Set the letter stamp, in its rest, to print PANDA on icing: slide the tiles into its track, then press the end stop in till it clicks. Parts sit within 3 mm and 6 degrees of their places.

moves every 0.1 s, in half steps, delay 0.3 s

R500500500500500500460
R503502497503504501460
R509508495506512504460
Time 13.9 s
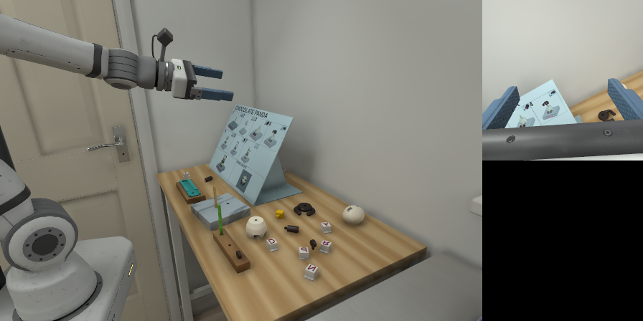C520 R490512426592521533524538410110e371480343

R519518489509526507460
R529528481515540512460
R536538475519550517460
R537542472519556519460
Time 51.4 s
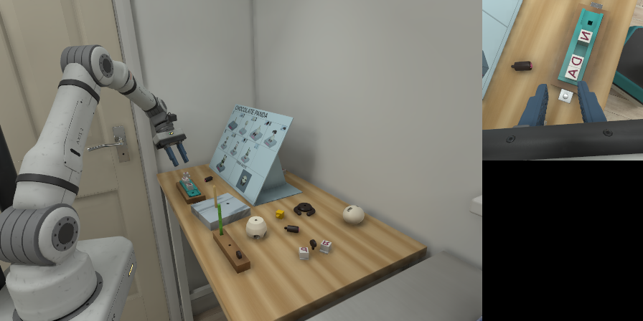C520 R438587498544585471444501417036e403496431

R487506534499436498500
R487506534500436500500
R490510531500438500500
R492512526499442498500
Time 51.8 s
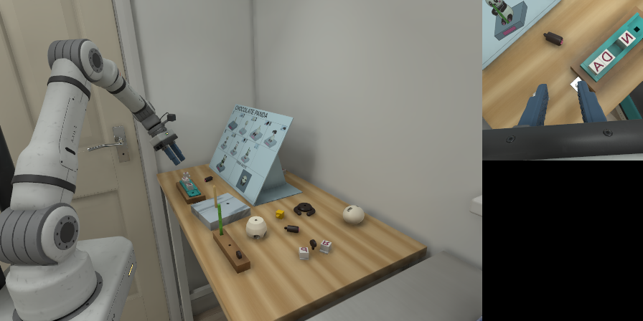C520 R435588506553585495489501401036e400493428

R495510517499458498500
R499506509500474500500
R499502504502486499500
hold
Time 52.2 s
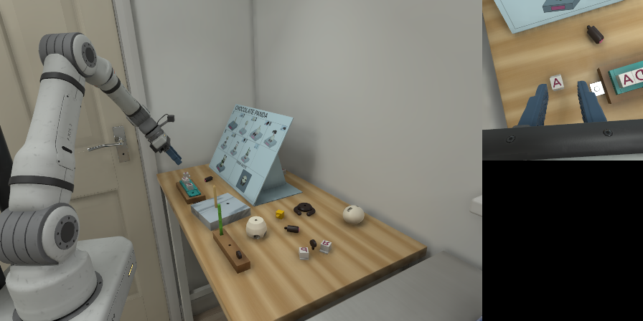C520 R433590512551584517532500405036e399491424

R500500500500500500500
hold
hold
R503508501
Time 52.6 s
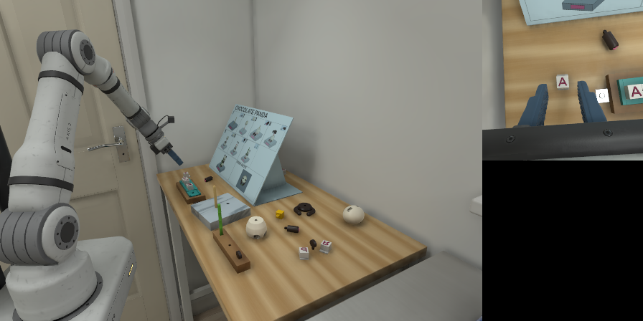C520 R433590513550584522540500408036e400490423

R505516502
R510530505
R515540507
R518548509
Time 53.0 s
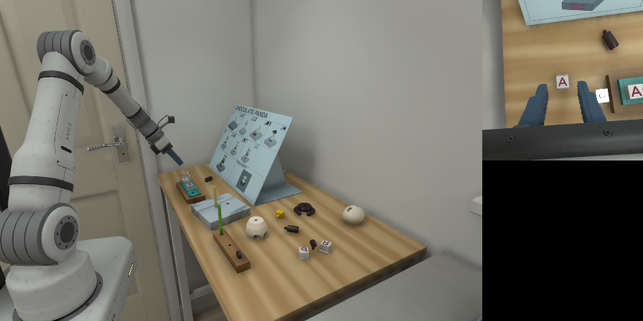C520 R434592513550584522540500408036e400491424

R518546509
R512534504
R507520502
R503508501
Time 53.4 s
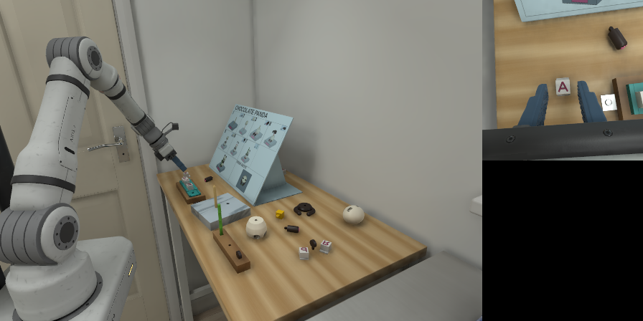C520 R437600515550584521540500408036e402495430

hold
hold
hold
R500500500500500500464
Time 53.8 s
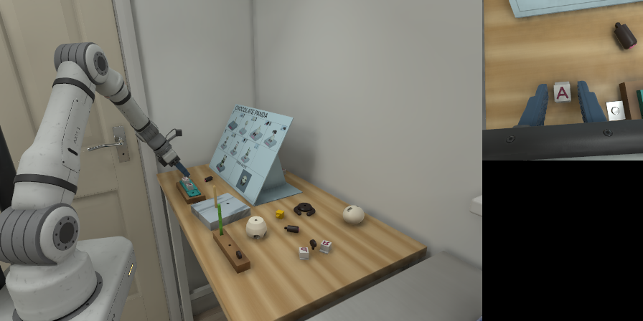C520 R438604516550584522540500408036e402496431

hold
hold
hold
hold
hold
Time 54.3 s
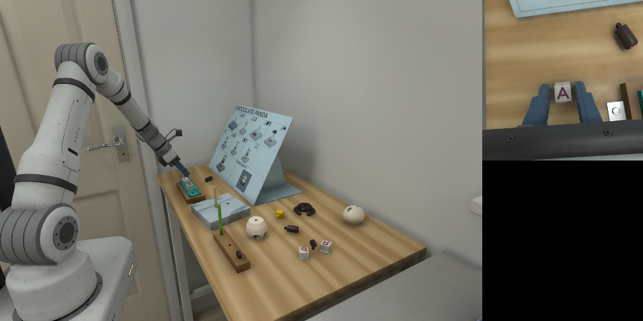C520 R438604516550584522540500408021e402496431

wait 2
R501484497
R503466490
R509444465501500497500
R514430438502498495500
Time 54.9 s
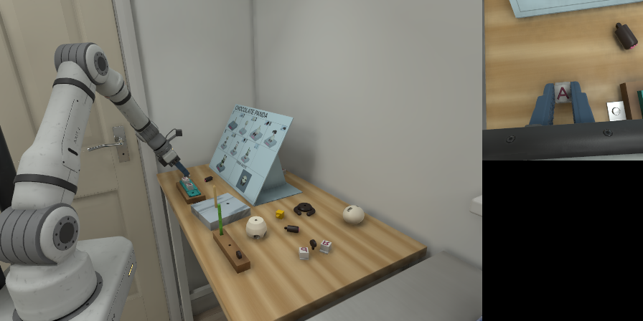C520 R438603516550584522540500408019e402496431

R521428410502498493500
R527440391500498494500
R532462381498498494500
R532480374
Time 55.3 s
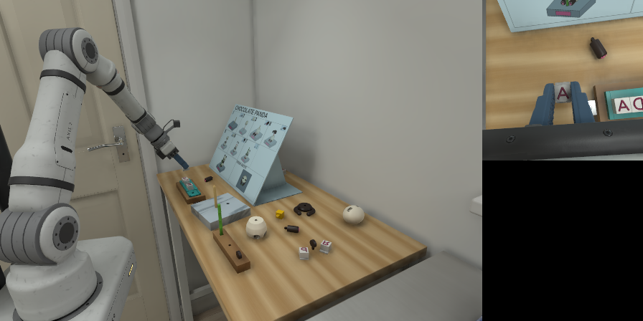C520 R441590504552582524541500409019e402486416

R534502374497500497500
R535518375496500499500
R531538383492500503500
R525548398491500505500
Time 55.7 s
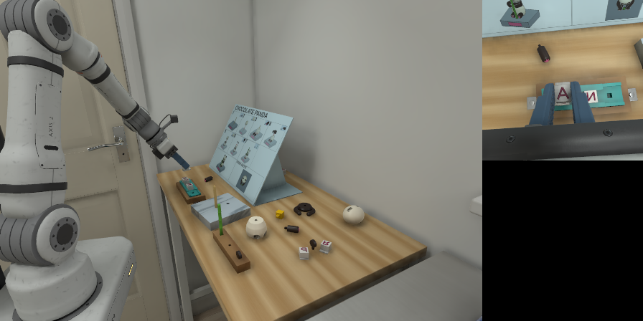C520 R448585478554580524542498409019e402477395

R516544426493500505500
R509530454495500504500
R505516479
hold
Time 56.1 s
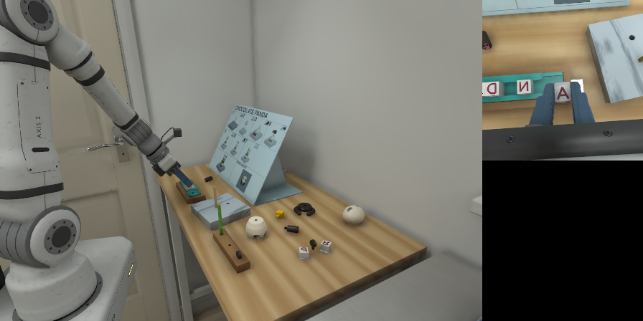C520 R453594457552583520543495410019e403475387

R500500500
hold
hold
hold
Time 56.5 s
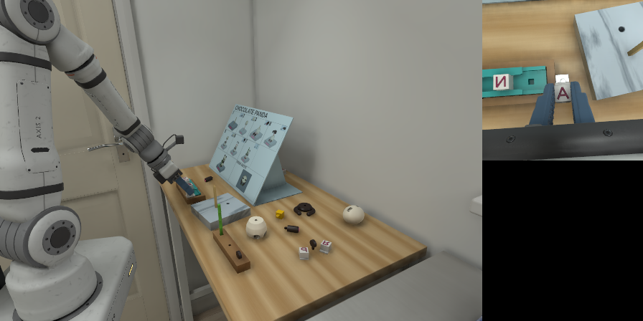C520 R454596454551584519543495410019e403475387

R509504501503500503500
R518508502506500504500
R523510505506500504500
R522510507505500502500
R514508514
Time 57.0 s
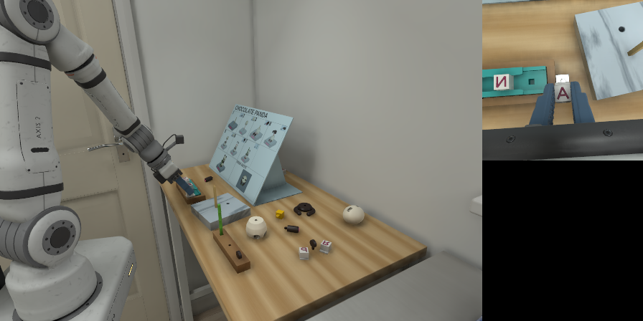C520 R455596454550584521543496410019e404476387

R503508520
R495504521
R490500520
R490500519
